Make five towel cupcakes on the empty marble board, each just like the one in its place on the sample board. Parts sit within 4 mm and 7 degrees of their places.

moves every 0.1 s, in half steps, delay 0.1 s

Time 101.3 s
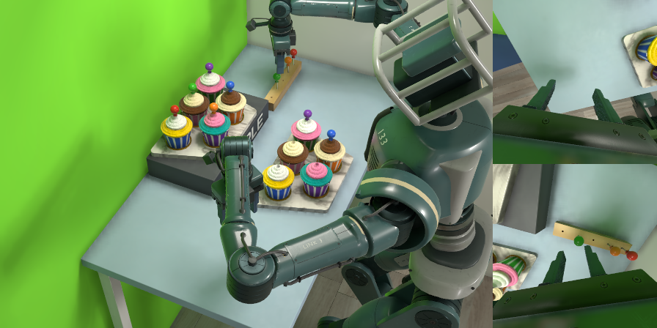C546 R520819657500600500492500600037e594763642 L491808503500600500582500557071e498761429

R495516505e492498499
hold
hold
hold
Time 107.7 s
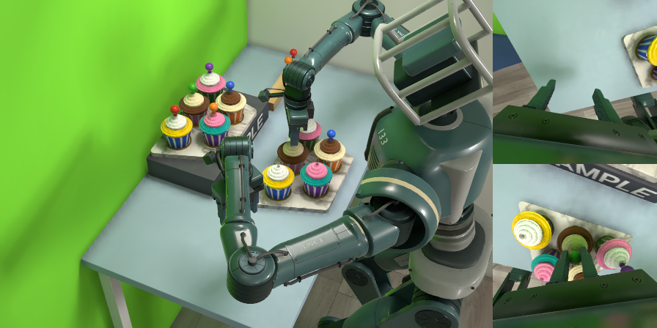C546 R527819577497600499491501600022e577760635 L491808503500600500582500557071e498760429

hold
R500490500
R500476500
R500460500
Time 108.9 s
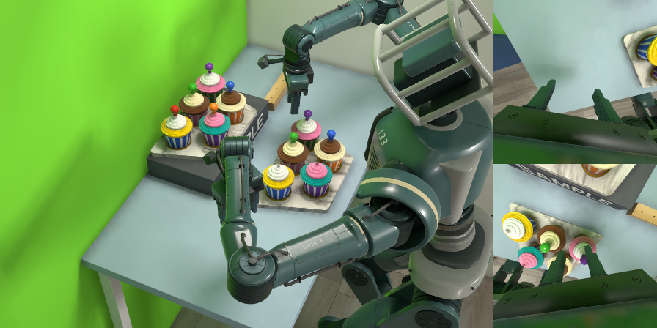C546 R527805598497600499486501599037e591755641 L491808503500600500582500557071e498761429

R502510606500486498500
R500512603500486498500
R501512601502486500500
R501514601502486500500
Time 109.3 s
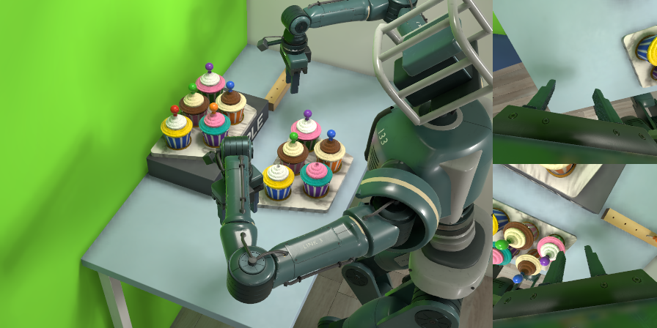C546 R527807621499600499476501597037e600758643 L491808503500600500582500557071e498760429

R500516603502486498500
R501518601500486498500e504502501
R501518601500486500500
R501518601502488500500
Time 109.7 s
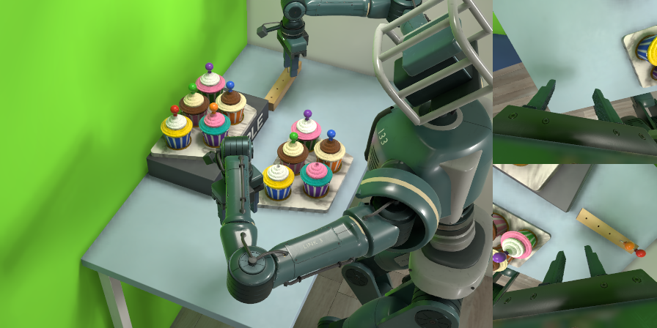C546 R528810641499600499467501594037e603760644 L491808503500600500582500557071e498761429

R501522601502488500500
R499524599502488500500
R498526593500490500500
R499526575500494500500
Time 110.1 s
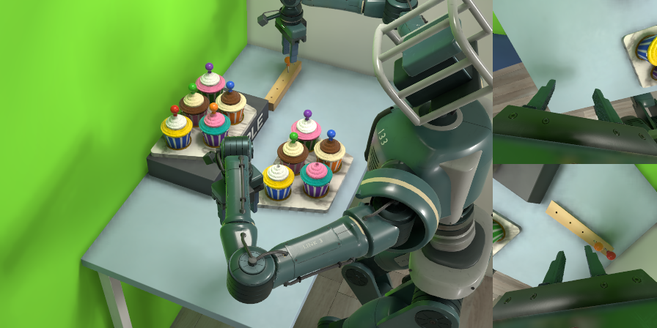C546 R528815667500600499457500590037e600762644 L491808503500600500582500557071e498761429

R498524552502496500500
R497520530
R498516512
R498510502
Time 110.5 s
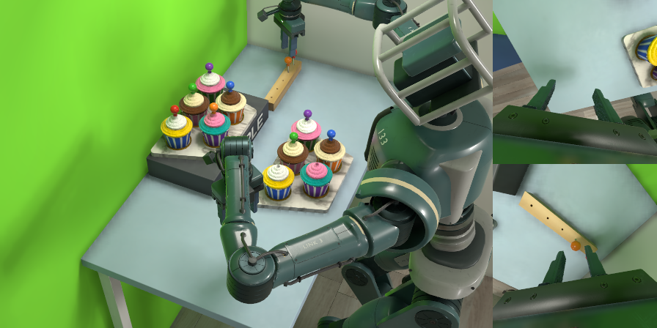C546 R528821679500600500454500589037e593764642 L491808503500600500582500557071e498761429

hold
hold
hold
hold
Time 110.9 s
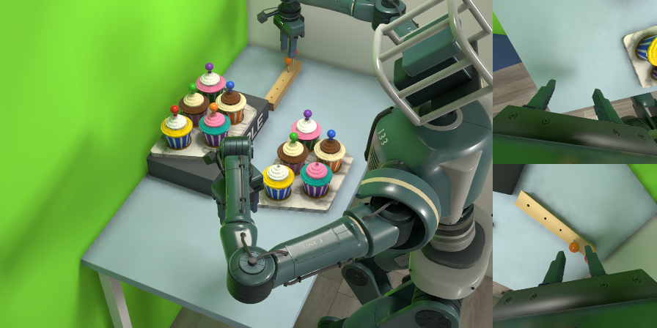C546 R528822679500600500454500589037e593764642 L491808503500600500582500557071e498761429

R500512500e500498500
R500524498
R500536498
R500544500
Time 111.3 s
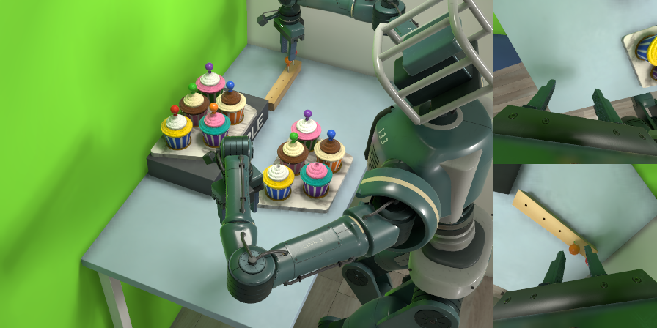C546 R528825679500600500454500589037e593765642 L491808503500600500582500557071e498760429

R498536500
R498524500
hold
hold
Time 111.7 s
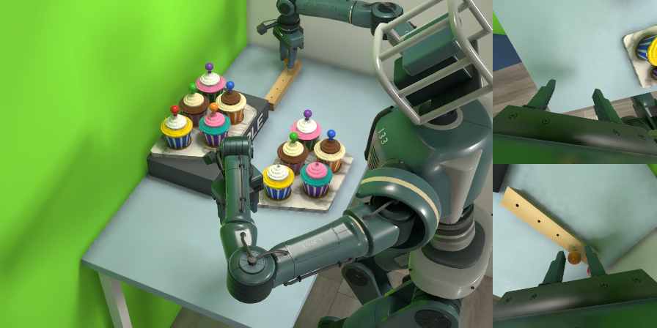C546 R528832679500600500454500589037e592768642 L491808503500600500582500557071e498760429

R500500500
hold
R502500500500500500481
hold
R500500500
hold
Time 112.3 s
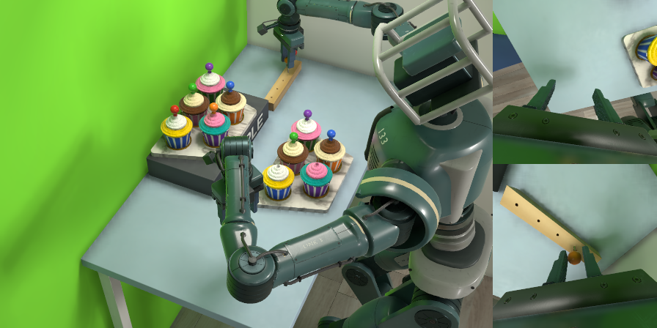C546 R528832679500600500454500589024e593768642 L491808503500600500582500557071e498760429

R500498500
R500484500
R500464500
R500436498
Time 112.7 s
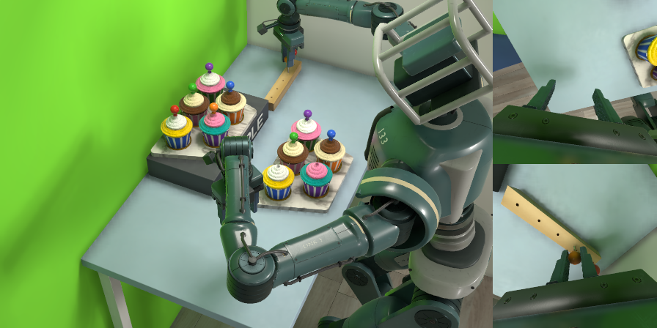C546 R528831679500600500454500589021e593768642 L491808503500600500582500557071e498760429

R502416490
R503412468500502500500e521458505
R506416446500504498500
R511428427500504498500
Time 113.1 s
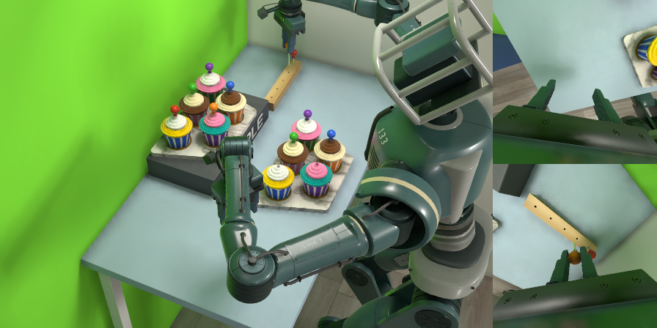C546 R528814676499600500455500589021e596761643 L491808503500600500582500557071e498761429

R511442415500506500500
R512454409500508500500
R511462403498508500500
R512468399498510500500
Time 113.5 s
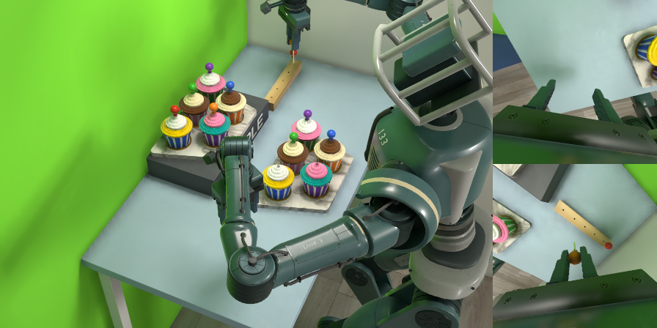C546 R530802661500600501458499591021e604756644 L491808503500600500582500557071e498761429

R512474399498510500500
R512478397500510500500e504484499
R510482394500512500500
R511484392498512500500
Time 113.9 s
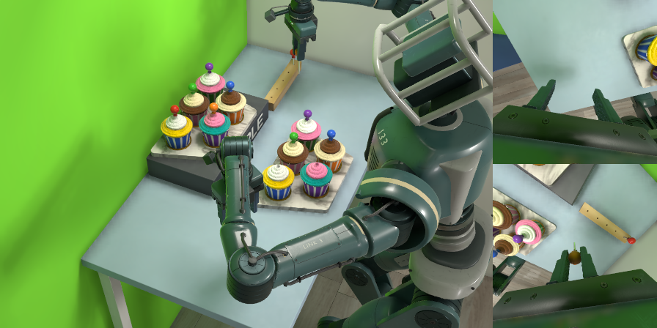C546 R533795636500600501466499594021e606754644 L491808503500600500582500557071e498761429

R510488394498512500500
R510492396498512500500
R510494394498512500500
R510496394498512500500
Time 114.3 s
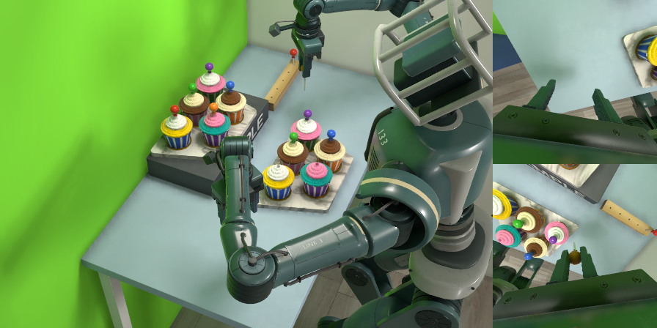C546 R536792612500600501475499597021e602752643 L491808503500600500582500557071e498761429

R511498392498512500500e452480484
R513500393498510500500e448474480
R512502397498510500500
R510508396498510500500
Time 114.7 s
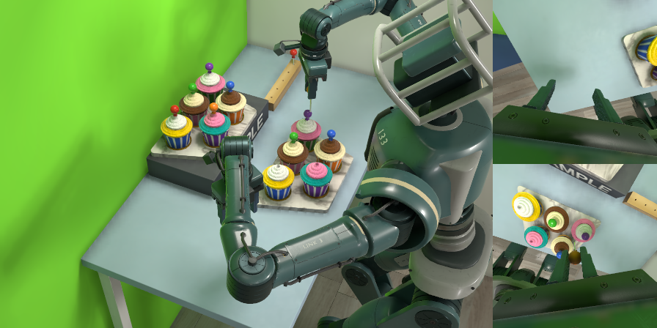C546 R538791589500600500483500599021e592747640 L491808503500600500582500557071e498761429

R510512396500508500500
R511518401500508500500
R510524410498506500500
R506528436498504500500
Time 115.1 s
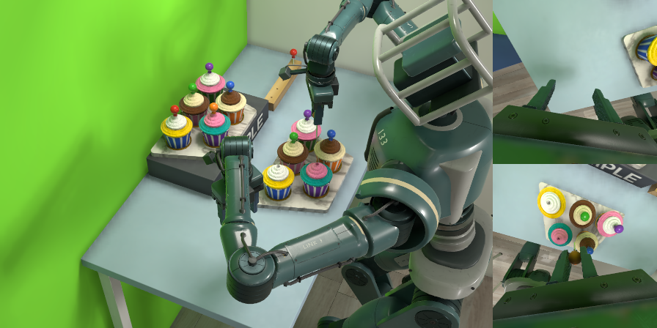C546 R541794566500600501490499599021e577744632 L491808503500600500582500557071e498761429

R504530462
R502524484
R501514496
R500506500
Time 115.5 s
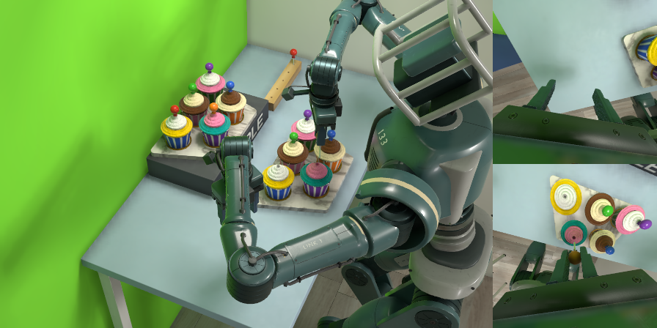C546 R542799557500600501492499600021e569745627 L491808503500600500582500557071e498761429

hold
hold
R498512500501500504500e500498500
R496526499501500506500e498502498
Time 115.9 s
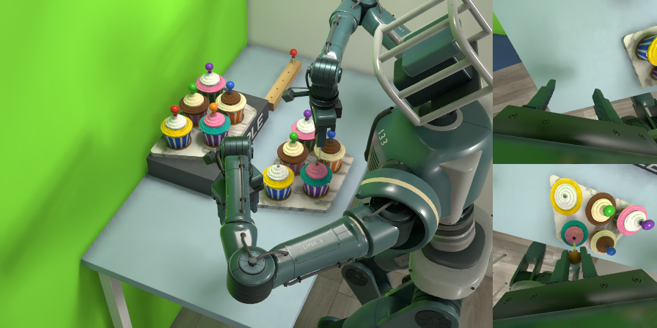C546 R542801557500600500492500600021e569745627 L491808503500600500582500557071e498761429

R498536498501500504500
R500540500
R498542500
R498542500
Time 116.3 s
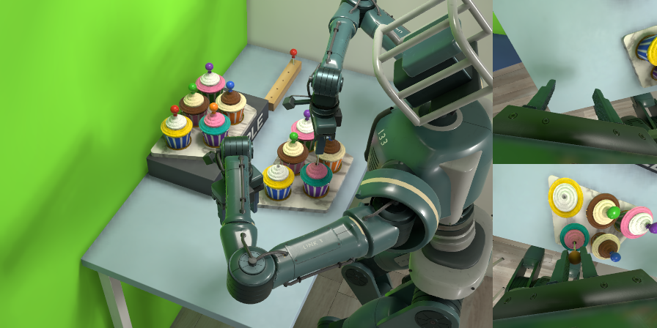C546 R542808556497600501492499600021e568747627 L491808503500600500582500557071e498761429

R500540500
R500538500
R500530500
R500518500
